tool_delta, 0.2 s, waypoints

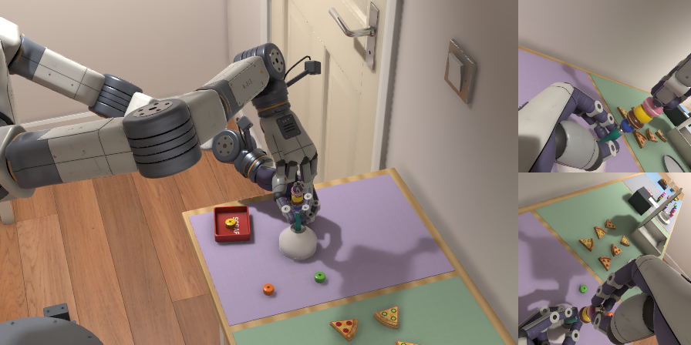R 62 1007 1198, 0 100 0, 52 0 -86, 6, tips 15 35 124, 24 55 125, 6 58 125, -10 43 56, -22 42 51. L 65 1098 1204, 10 21 -97, -99 1 -10, 6, tips 16 -35 125, 25 -55 126, 7 -57 125, -10 -43 56, -22 -42 51. Camera 1973, -1 63 77, 100 1 0

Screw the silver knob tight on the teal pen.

R500500500500500494494t500503500i500498499m500498499r500499500l500500500 L500499499500500500494t502482494i497511495m499506497r500500500l500500500
